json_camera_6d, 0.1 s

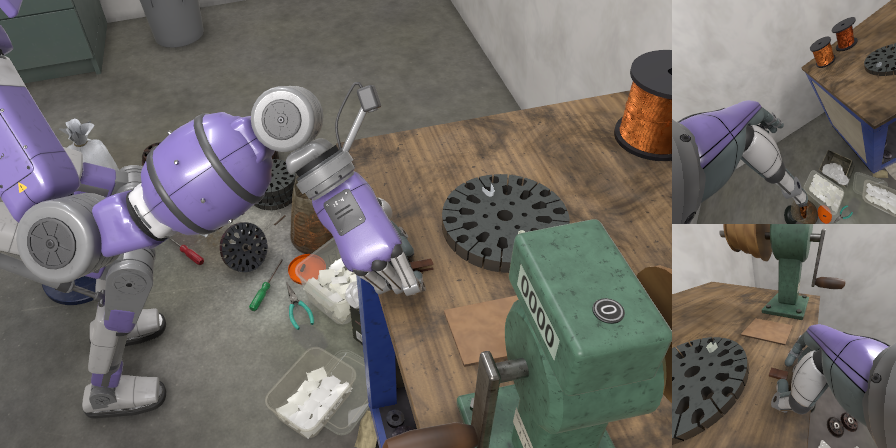R 90 52 765, 56 51 65, 17 69 -70, 13, tips 17 27 106, 17 67 108, 6 43 75, -10 40 66. L -95 -377 924, 8 70 71, -98 19 -7, 96, tips 15 12 123, 21 -106 124, 4 -106 125, -13 -107 122. Camera 589, -8 -70 -71
{"right": {"position": [0.090, 0.052, 0.765], "rotation": [0.807, -0.507, -0.303, 0.174, 0.694, -0.698], "gripper": 0.013, "thumb": [0.017, 0.027, 0.106], "index": [0.017, 0.067, 0.108], "middle": [0.006, 0.043, 0.075], "ring": [-0.010, 0.040, 0.066]}, "left": {"position": [-0.095, -0.377, 0.924], "rotation": [0.181, 0.692, -0.699, -0.980, 0.186, -0.069], "gripper": 0.096, "thumb": [0.015, 0.012, 0.123], "index": [0.021, -0.106, 0.124], "middle": [0.004, -0.106, 0.125], "ring": [-0.013, -0.107, 0.122]}}

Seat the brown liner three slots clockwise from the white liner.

{"right": {"position": [0.091, 0.055, 0.769], "rotation": [0.806, -0.508, -0.304, 0.174, 0.694, -0.699], "gripper": 0.013, "thumb": [0.017, 0.026, 0.106], "index": [0.017, 0.067, 0.107], "middle": [0.006, 0.043, 0.074], "ring": [-0.010, 0.040, 0.066]}, "left": {"position": [-0.095, -0.377, 0.924], "rotation": [0.181, 0.692, -0.699, -0.980, 0.186, -0.070], "gripper": 0.096, "thumb": [0.015, 0.012, 0.123], "index": [0.021, -0.106, 0.124], "middle": [0.004, -0.106, 0.125], "ring": [-0.013, -0.107, 0.122]}}
